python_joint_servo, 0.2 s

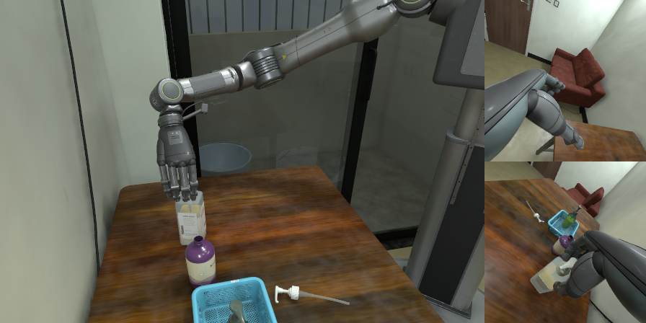R joints 12 59 67 92 -76 -72, 538 -648 174, 0 0 -100, 63 78 0, 57, tips 18 18 148, 25 93 150, 5 93 149, -15 93 145, -33 96 130. L joints 10 19 128 2 -77 94, 644 321 328, 71 -47 -52, -51 -86 7, 114, tips 18 13 147, 25 -124 148, 5 -124 149, -15 -125 145, -33 -123 122. Torso joints 820. Camera 1051 -113 647, -72 -50 -48, -56 83 -2
right.servo_j([0.206, 1.036, 1.178, 1.614, -1.322, -1.254])
right.gripper.move(0.057)
right.move_thumb(0.018, 0.018, 0.148)
right.move_index(0.025, 0.093, 0.150)
right.move_middle(0.005, 0.093, 0.149)
right.move_ring(-0.015, 0.093, 0.145)
right.move_little(-0.033, 0.096, 0.130)
left.servo_j([0.172, 0.335, 2.240, 0.027, -1.343, 1.638])
left.gripper.move(0.114)
left.move_thumb(0.018, 0.013, 0.147)
left.move_index(0.025, -0.124, 0.148)
left.move_middle(0.005, -0.124, 0.149)
left.move_ring(-0.015, -0.125, 0.145)
left.move_little(-0.033, -0.123, 0.122)
torso.move(0.820)

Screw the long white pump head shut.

right.servo_j([0.402, 0.975, 0.918, 1.533, -1.675, -1.721])
right.move_thumb(0.018, 0.019, 0.148)
right.move_index(0.025, 0.094, 0.149)
left.servo_j([0.172, 0.336, 2.240, 0.029, -1.342, 1.639])
